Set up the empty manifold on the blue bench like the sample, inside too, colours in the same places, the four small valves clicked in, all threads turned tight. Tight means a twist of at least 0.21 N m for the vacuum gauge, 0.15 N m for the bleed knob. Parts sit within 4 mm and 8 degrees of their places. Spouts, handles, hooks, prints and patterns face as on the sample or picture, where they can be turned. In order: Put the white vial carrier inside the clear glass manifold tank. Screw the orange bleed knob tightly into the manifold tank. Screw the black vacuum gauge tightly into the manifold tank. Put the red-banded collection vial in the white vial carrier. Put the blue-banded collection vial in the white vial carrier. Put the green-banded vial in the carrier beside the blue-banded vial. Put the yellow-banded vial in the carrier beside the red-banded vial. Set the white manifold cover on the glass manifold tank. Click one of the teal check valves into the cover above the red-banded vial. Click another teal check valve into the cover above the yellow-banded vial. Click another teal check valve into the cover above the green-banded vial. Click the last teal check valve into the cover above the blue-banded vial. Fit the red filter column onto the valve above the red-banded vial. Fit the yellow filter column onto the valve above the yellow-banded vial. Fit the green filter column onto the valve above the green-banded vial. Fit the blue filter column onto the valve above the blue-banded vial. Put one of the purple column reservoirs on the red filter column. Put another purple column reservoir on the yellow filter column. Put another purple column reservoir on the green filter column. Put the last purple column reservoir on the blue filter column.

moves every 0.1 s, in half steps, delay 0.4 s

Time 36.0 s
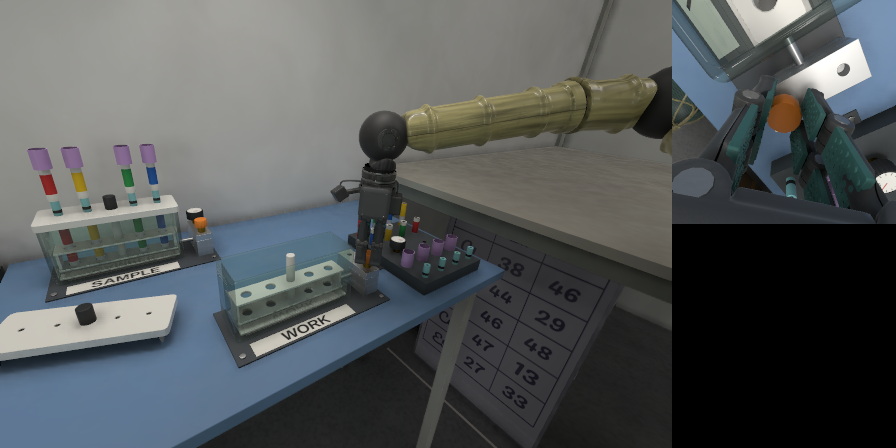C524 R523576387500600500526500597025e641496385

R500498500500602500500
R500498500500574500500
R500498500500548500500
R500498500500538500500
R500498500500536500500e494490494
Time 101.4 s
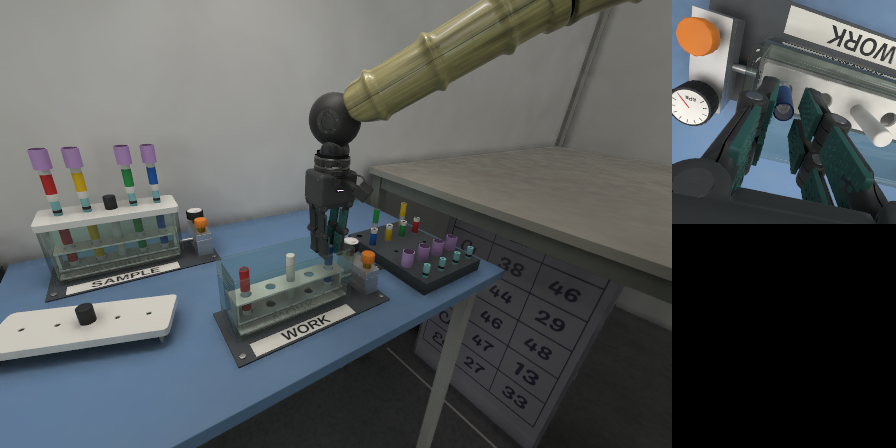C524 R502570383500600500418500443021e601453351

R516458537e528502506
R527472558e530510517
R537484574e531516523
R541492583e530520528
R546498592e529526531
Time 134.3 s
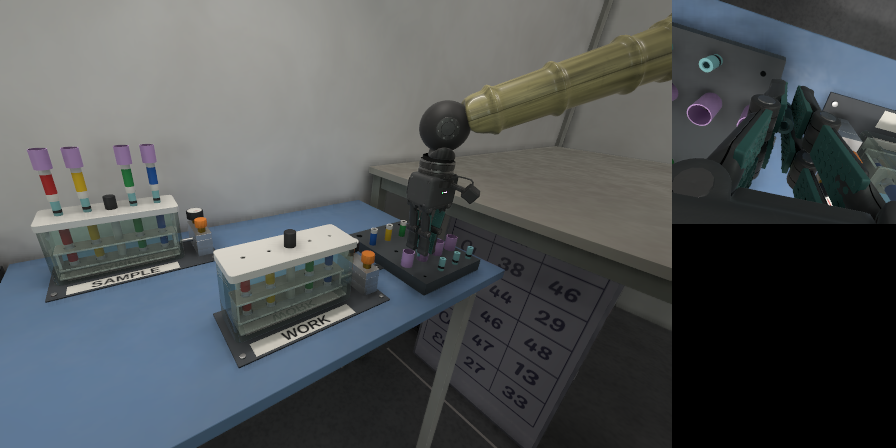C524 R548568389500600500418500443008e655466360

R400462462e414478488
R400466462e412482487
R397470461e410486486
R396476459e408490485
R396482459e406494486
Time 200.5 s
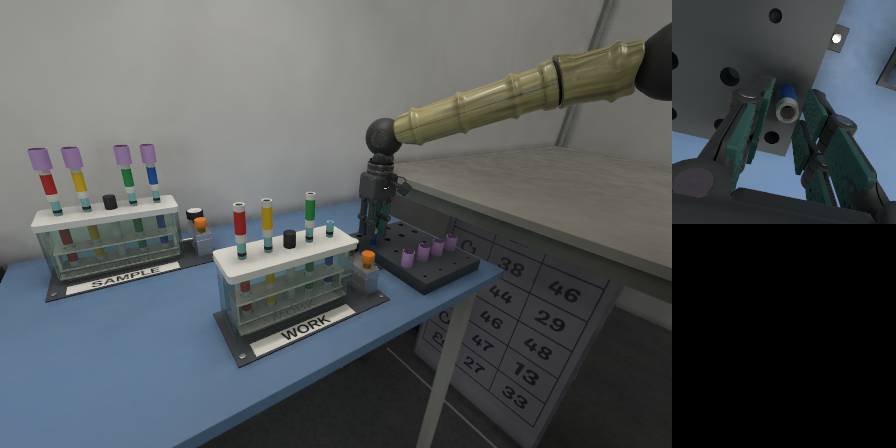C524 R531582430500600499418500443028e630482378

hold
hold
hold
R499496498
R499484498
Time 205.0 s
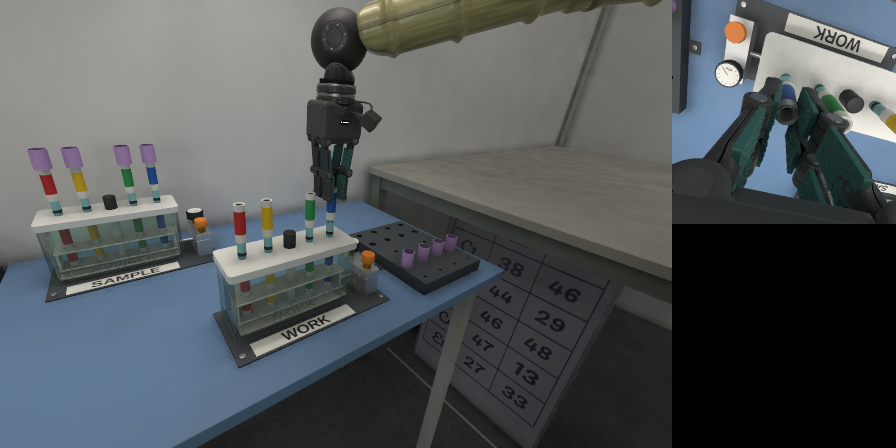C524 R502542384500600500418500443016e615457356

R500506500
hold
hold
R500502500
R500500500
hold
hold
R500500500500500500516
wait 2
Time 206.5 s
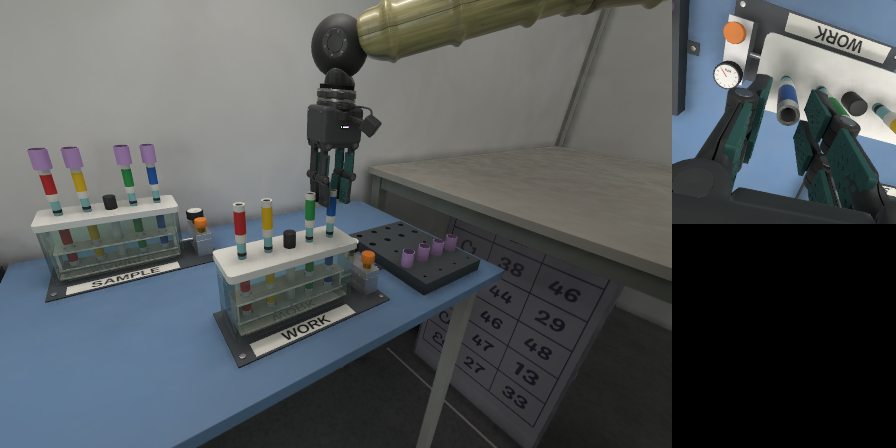C524 R502543384500600499418499443032e615457357

R514460508e516494492
R531478516e531500500
R550502523e545506507
R566520529e557512511
R574538534e562518515
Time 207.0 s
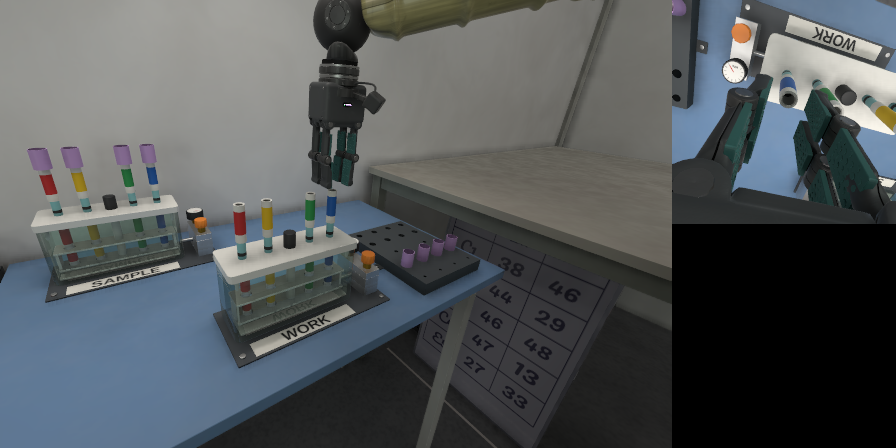C524 R502534384500600500418499443032e617455355

R576550535e565524516
R577560536502500499500e564528519
R578566538e564532519
R577572536e559532519
R574576534e555534520
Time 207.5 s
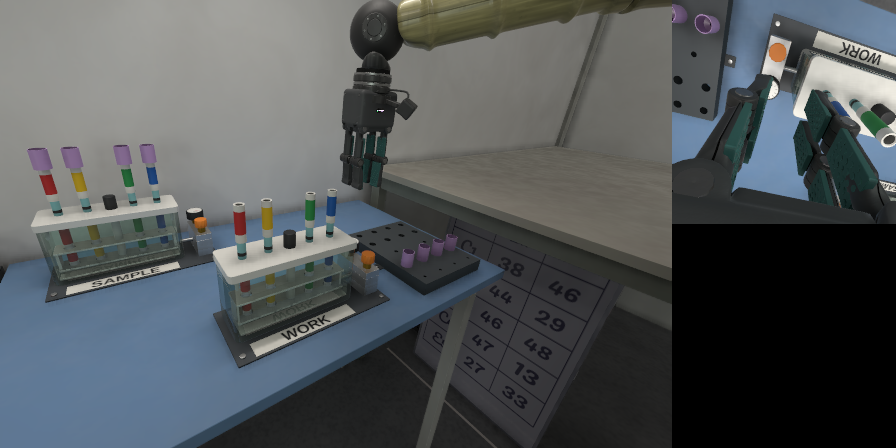C524 R518538391500600499418499443032e630457357

R564578530e548534519
R557580526e538536519
R543578520e526532519
R532576513e515528519
R517570508e503522519
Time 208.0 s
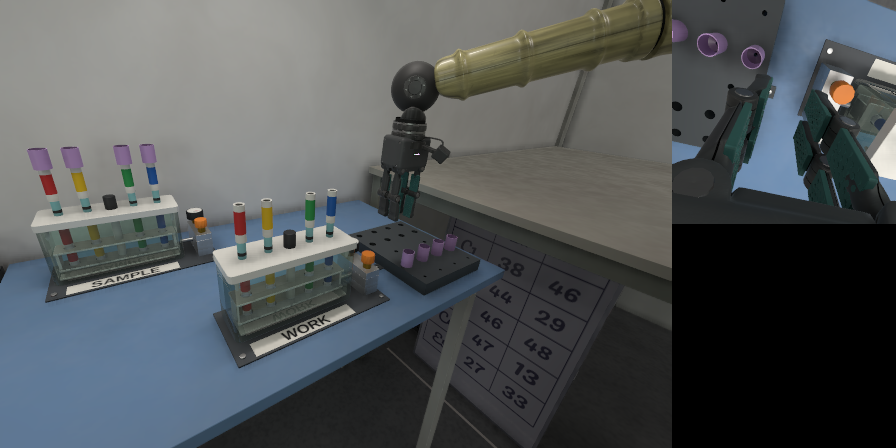C524 R539557401500600500418500443032e647466362

R507564503e492518517
R500548500e490514514
R499530498
R499514498
R499506498
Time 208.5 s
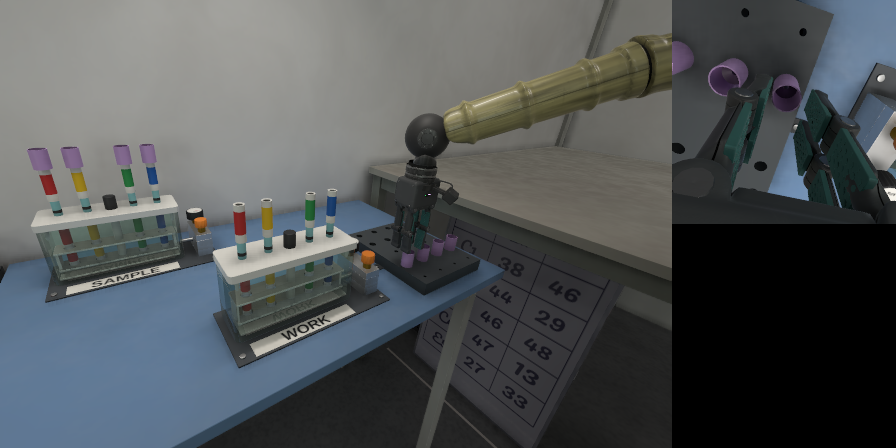C524 R548578405500600500418500443032e653475368

hold
hold
hold
hold
hold
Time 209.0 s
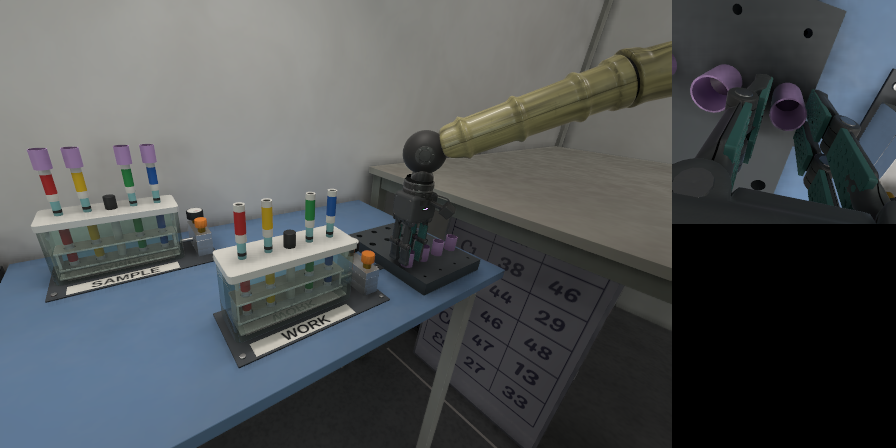C524 R548584405500600500418500443032e651477370

R499498498
hold
hold
hold
R499500498500500500468
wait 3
R500492500
R500482500
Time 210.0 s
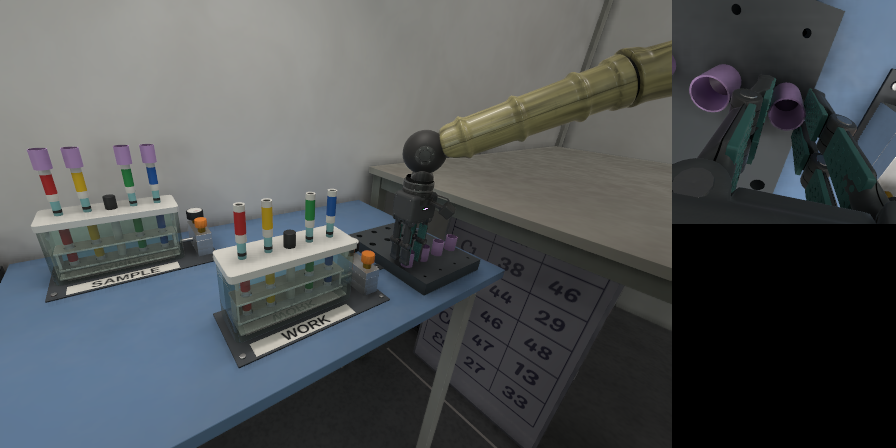C524 R548584405500600500418500443027e651477370

R496464498
R492444495e506484487
R485428491e501480483
R473420484e492474479
R463418479e479468478
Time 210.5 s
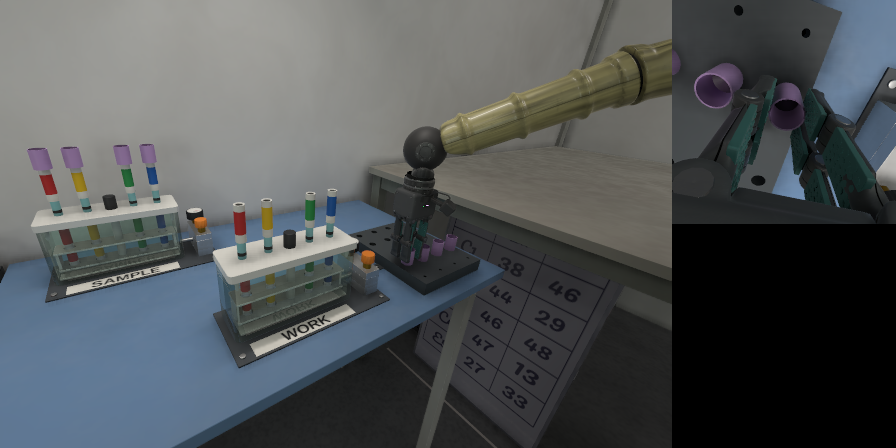C524 R548582405500600500418500443026e652476369

R452414473e470464479
R445414469e463464479
R440414465e457464477
R434416463e452464476
R430420461e446464478
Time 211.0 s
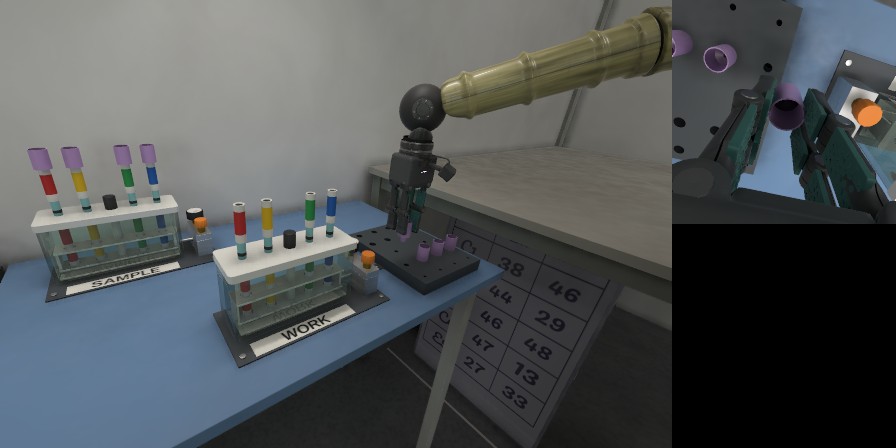C524 R542564402500600500418500443026e650470364

R427424459e441468478
R423430457e436470477
R418440453e431472477
R412448451e425476479
R409460449e421480479
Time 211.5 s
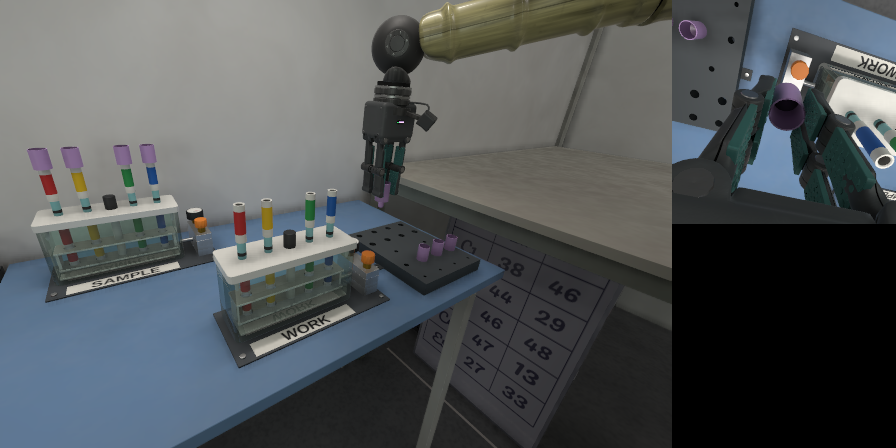C524 R524539392500600500418500443026e638459358

R405474447e416486480
R405484447e413490479
R406490446e416494480
R410496448498500501500
R416502454
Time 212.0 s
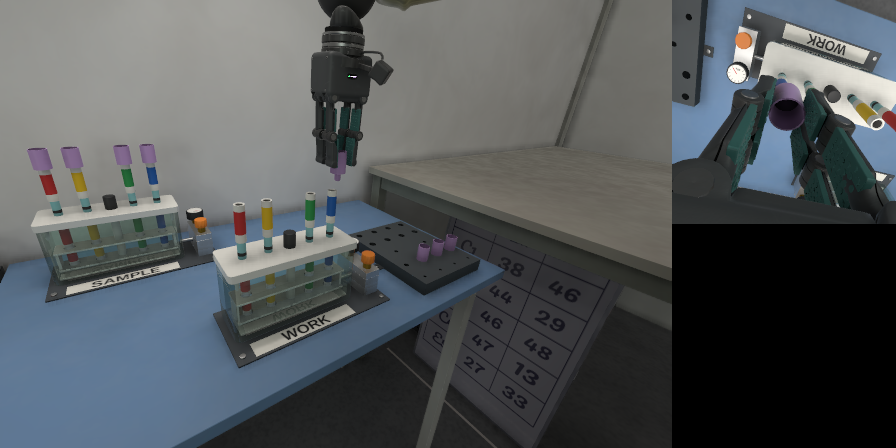C524 R501524379500600500418501443026e618452351

R425508460
R437514464e443506489
R451516472e457508496
R467518481e470508498
R484520489
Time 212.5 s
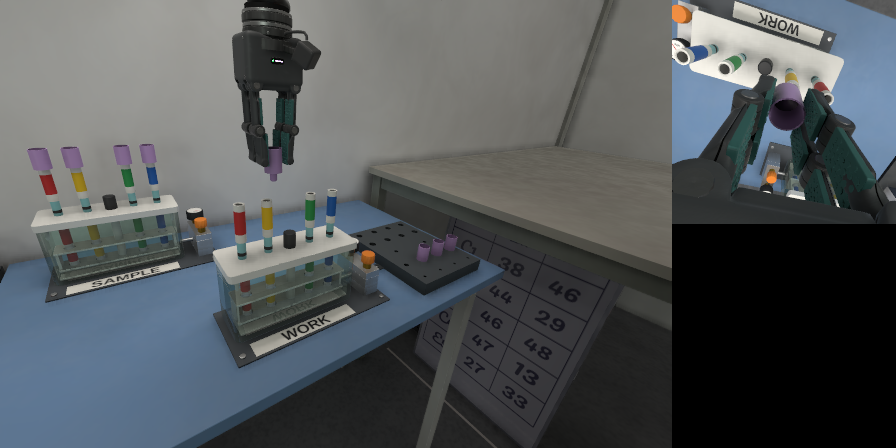C524 R476523365501600500418500443026e595450345

R495520496
R500514500
hold
hold
hold
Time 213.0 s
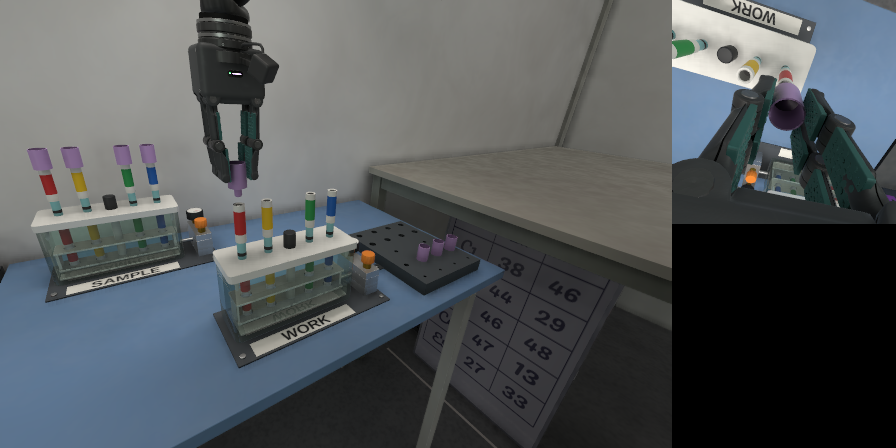C524 R466528360500600500418500443026e584452343

R500500500
R500504500
R499506498
R499508498
R500510500
R500512500
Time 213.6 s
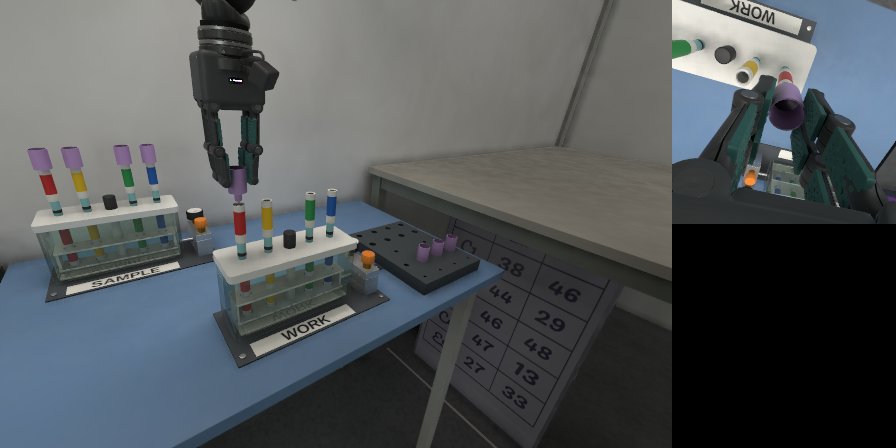C524 R466529360500600500418500443026e584452344

R502512499
R502510499
R500510500
R500512500
R499510498
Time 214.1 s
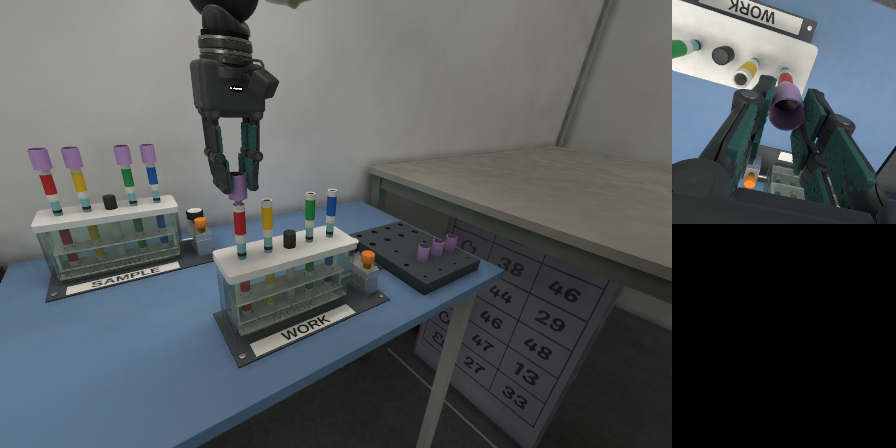C524 R466532360500600500418500443026e583453344

R499506498
hold
hold
R498510501
R498514501
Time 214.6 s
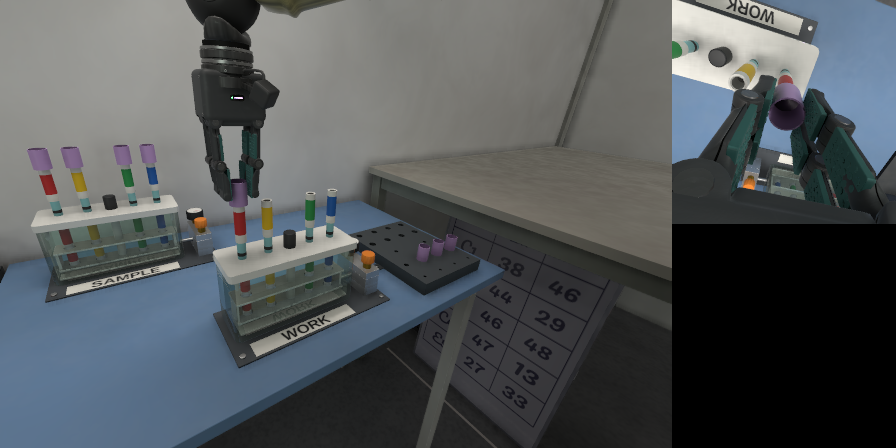C524 R466534360500600500418500443026e583453344

R498516501
R498518501
R498520501
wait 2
R498510501e502504506
R500502500e503502505
R500500500
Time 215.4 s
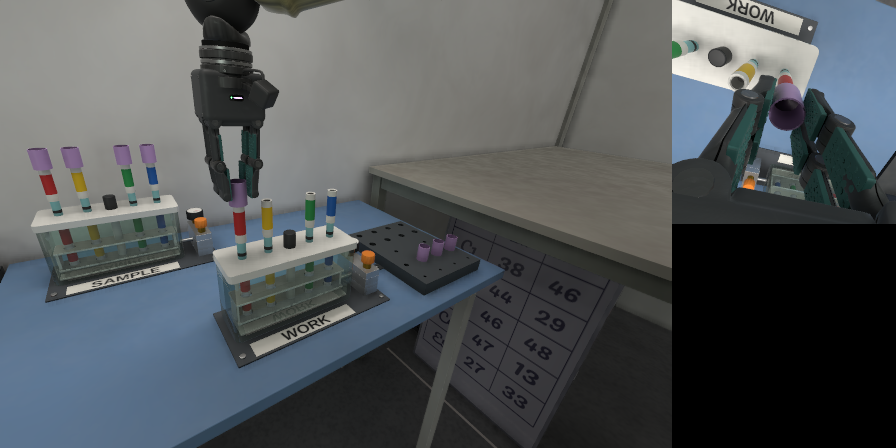C524 R466534359500600500418500443026e583453344

hold
hold
R499500498500500500510
R500500500500500500506
hold
hold
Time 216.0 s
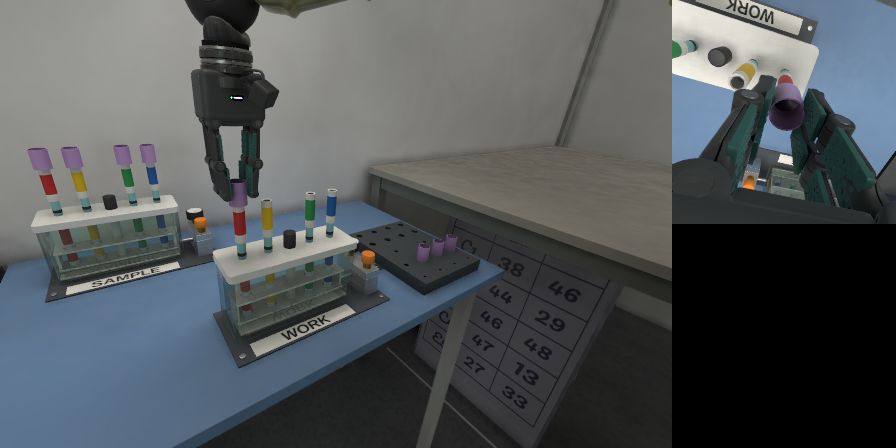C524 R466534360500600500418500443026e583454345

R499490498
R499470498
R503450501
R507432503e512488490
R518434510e523490495
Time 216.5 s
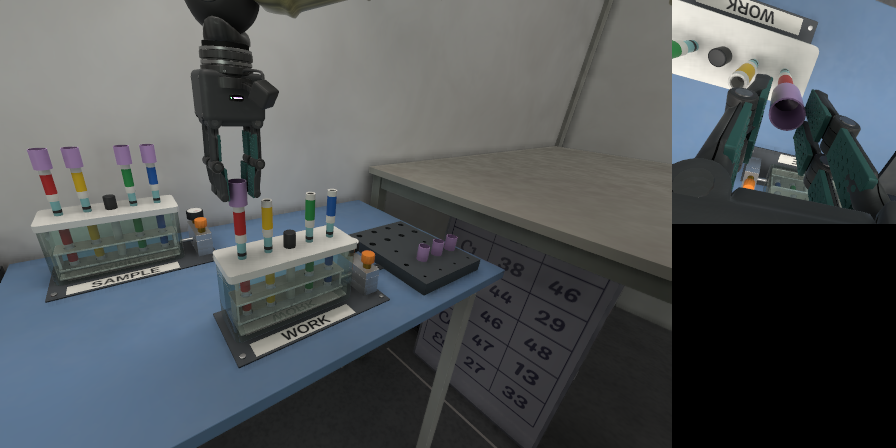C524 R466534360500600500418500443032e583454345

R537450521e537490503
R559474534e556492510
R578498545e572496521
R590518552e581502527
R592528555e585506529
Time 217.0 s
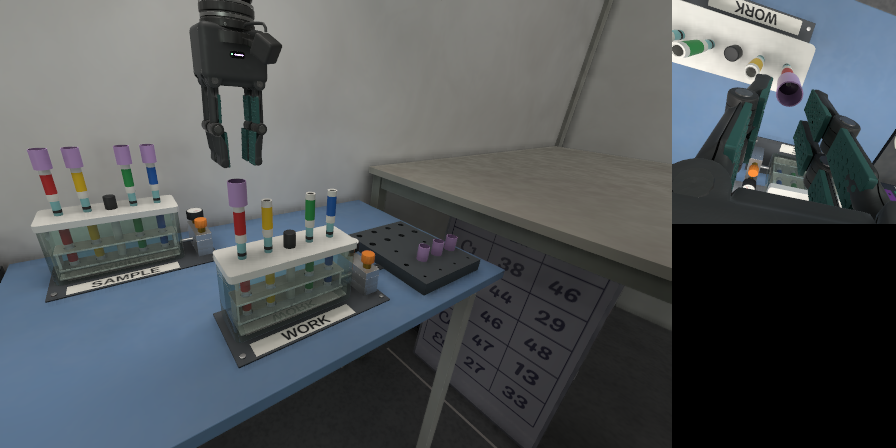C524 R468521360500600500418500443032e586451342

R593536553e584512528
R591540551e581514527
R590544552e580518525
R589544550e577520525
R589548550e576524523
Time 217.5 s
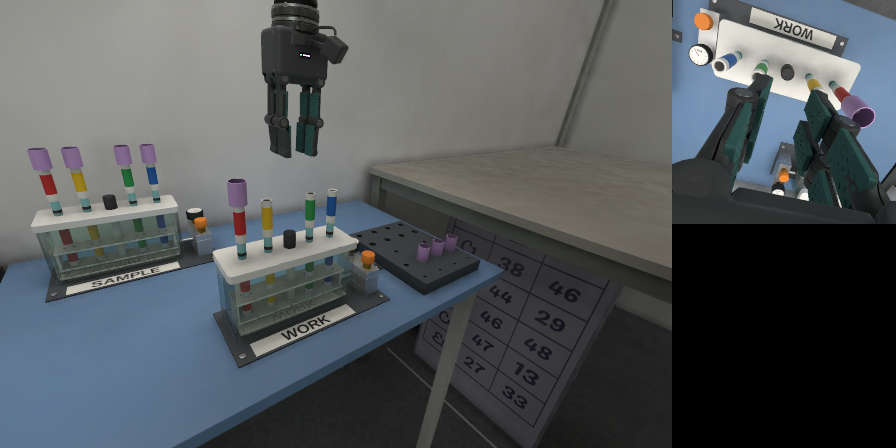C524 R486520371500600500418500443032e606450348

R587548551502500499500e574524520
R587550551e574528520
R586550550e573530518
R585552548e570532517
R585554548e569534516
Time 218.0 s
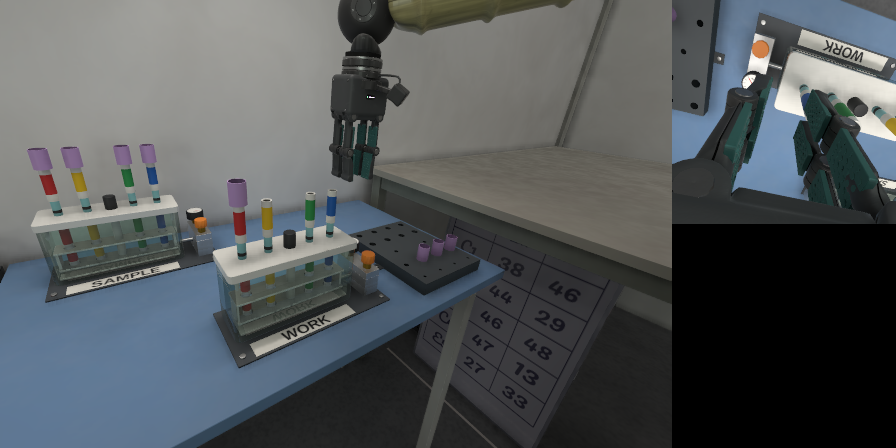C524 R514533387500600499418499443032e628456355

R585558548e566536515
R582562547e563540514
R576568545e557542516
R570576539e550542516
R554580530e537538517
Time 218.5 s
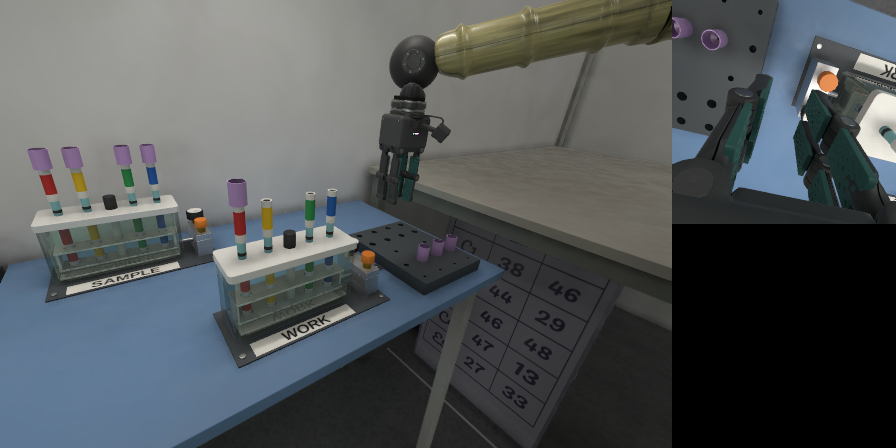C524 R537547400500600500418500443032e648465360

R534580521e519532519
R517576508e505524518
R506568501e495520518
R500552500
R500532500
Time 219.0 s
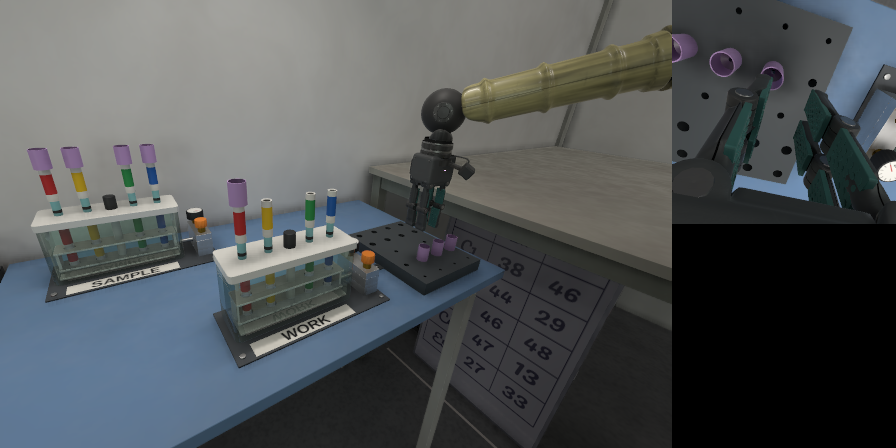C524 R557567411500600499418499443032e662476365

R499516498
hold
hold
hold
R499500498500500500468
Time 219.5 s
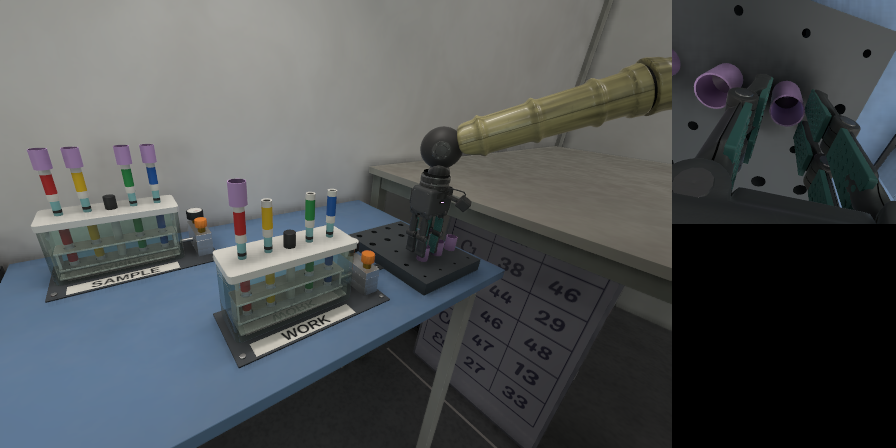C524 R559583413500600500418500443032e662481369

hold
hold
hold
R500492500
R500480500
R496464498
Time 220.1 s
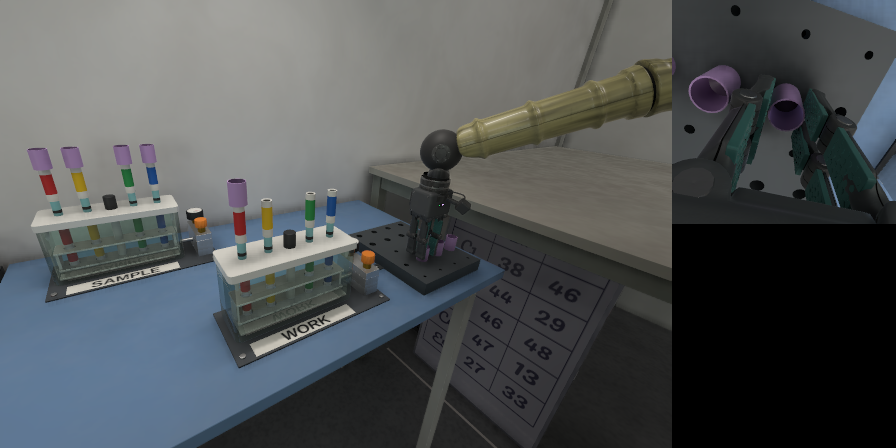C524 R559584413500600500418500443026e661481369

R492446495e506486487
R482432490e499480484
R468426480e485470484
R452424473e470464483
R441420466e460460482
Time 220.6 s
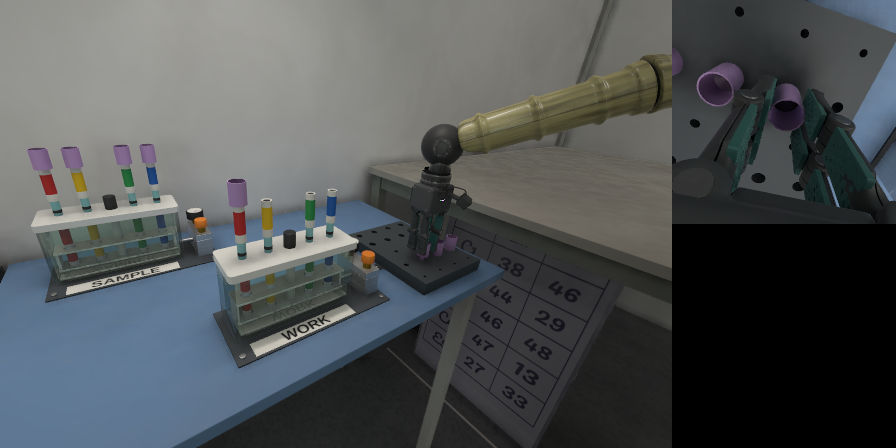C524 R559580413500600500418500443026e662480368

R433422462e453460482
R429424459e449460483
R426426457e444460483
R422428455e441462481
R419430454e438464480
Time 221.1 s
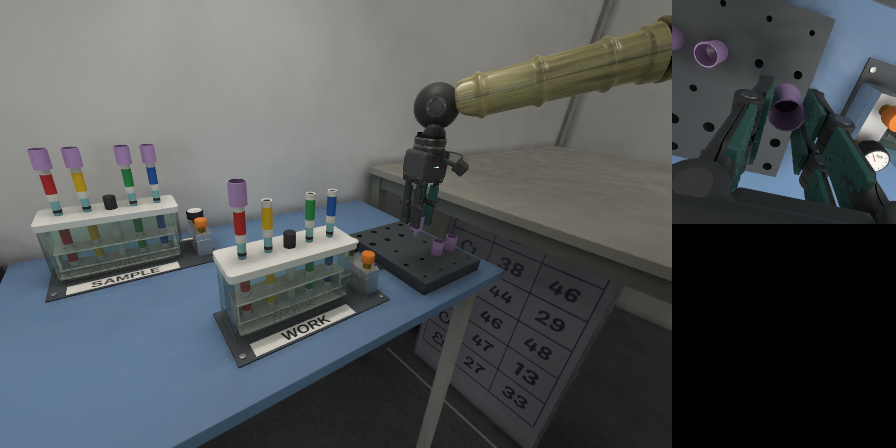C524 R549560407500600500418500443026e656471363

R419436454e435466480
R416440454e432468479
R414444450e428472479
R410452448e425476479
R407460447e421478479
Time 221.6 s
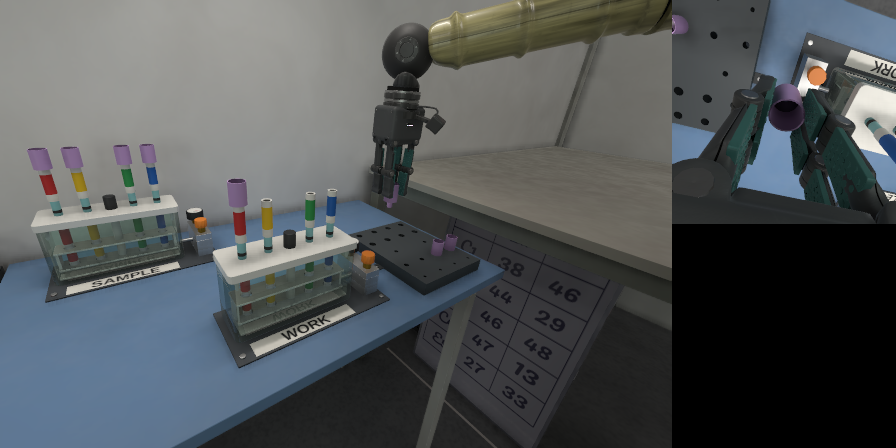C524 R529540396500600500418500443026e641461358

R405468447e418482479
R404474445e417486477
R406482446e418490479
R412490451e422496481
R424498458e433500483
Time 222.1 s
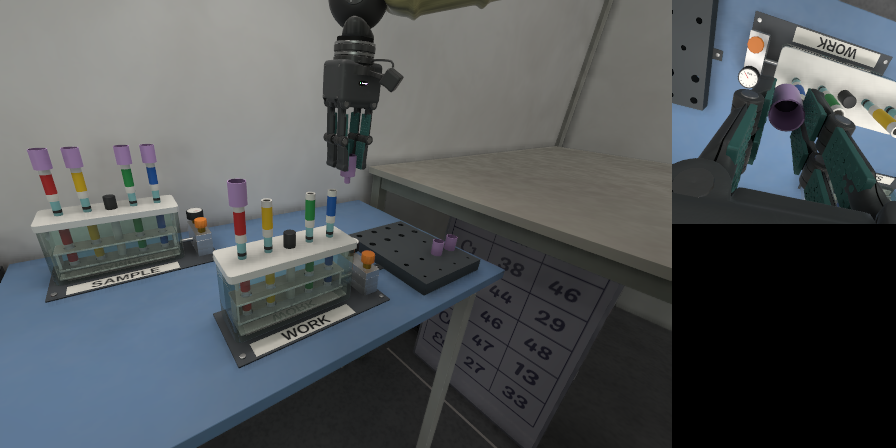C524 R505526382501600500418501443026e620453352

R438506466
R458516475
R480528487
R496530498
R503524501
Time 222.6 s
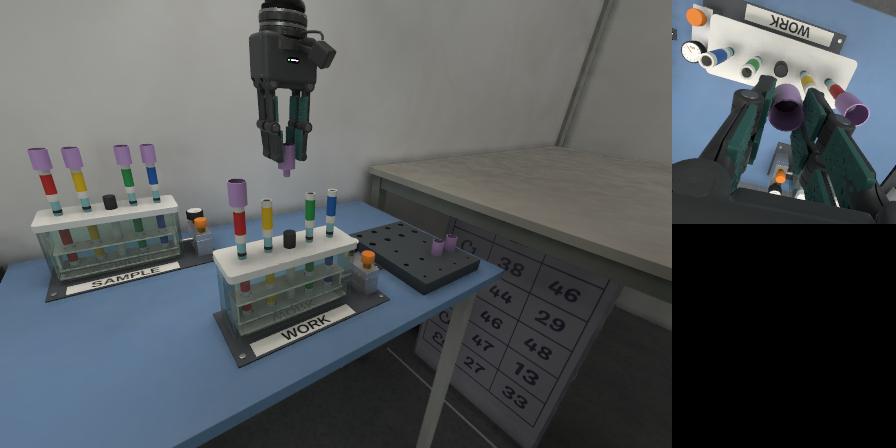C524 R483522370501600500418501443026e598451346

R500514500
hold
hold
hold
hold
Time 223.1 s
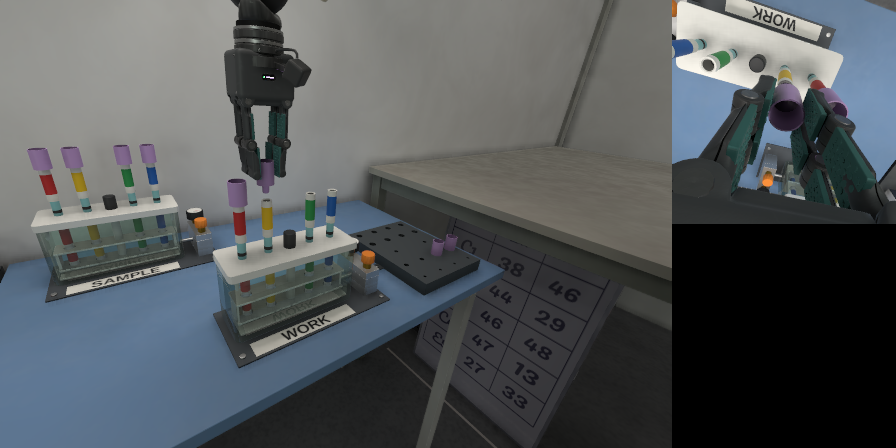C524 R476528366500600500418500443026e592452346

hold
R502502499
R502506499
R502510499
R500512500
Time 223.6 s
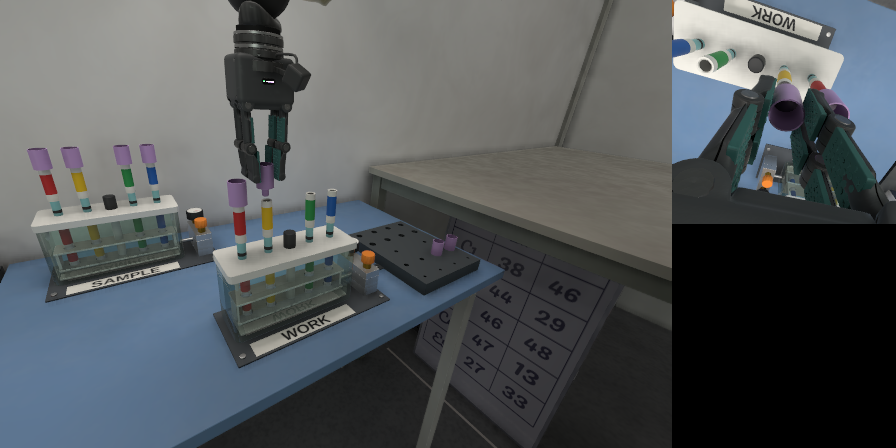C524 R475529366500600500418500443026e592452346

R500512500
R500510500
R500510500e502506511
R499510498
R500512500
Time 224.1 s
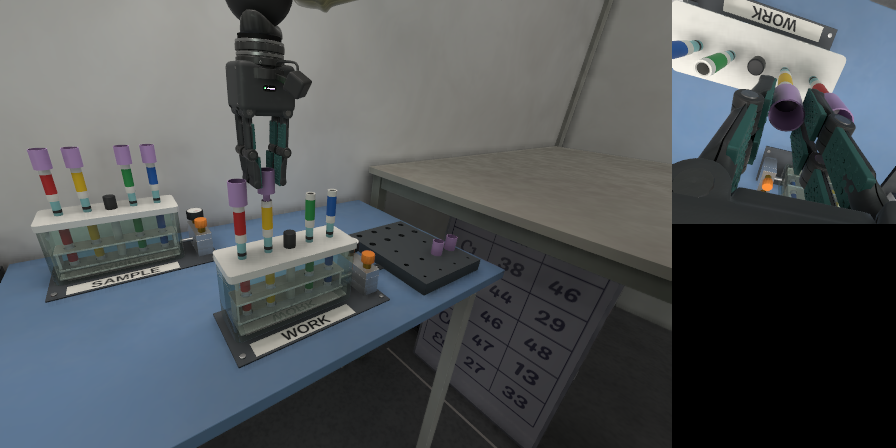C524 R476531366500600500418500443026e592452346

R500514500
R499510498
R500506500
hold
hold
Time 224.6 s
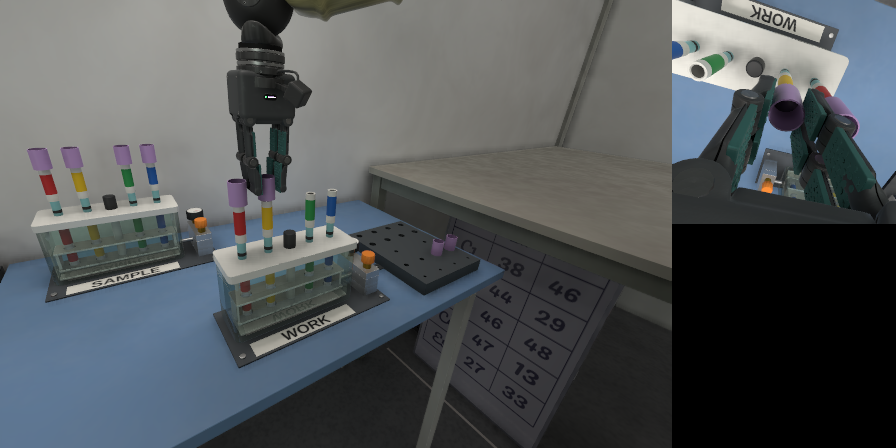C524 R476534366500600500418500443026e592453348

R499510498
R497514499
R497518499
R498520501
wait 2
R499512498
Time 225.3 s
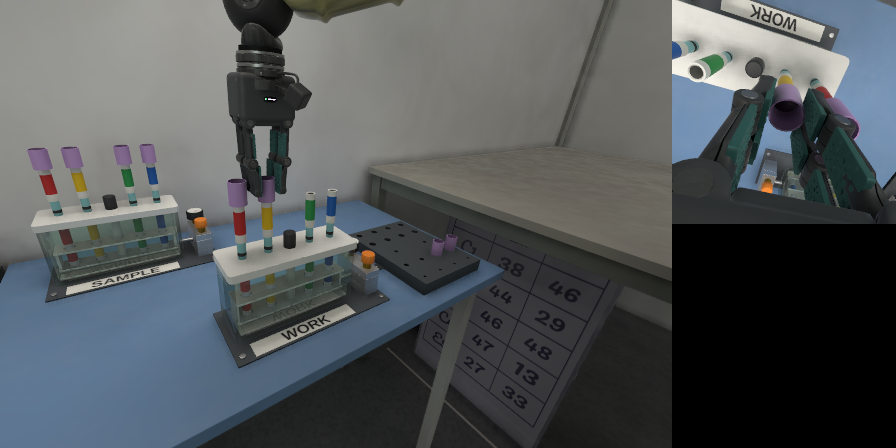C524 R476534366500600500418500443026e592453348

R499504498
hold
hold
R499502498498500501510
R500502500498500501506
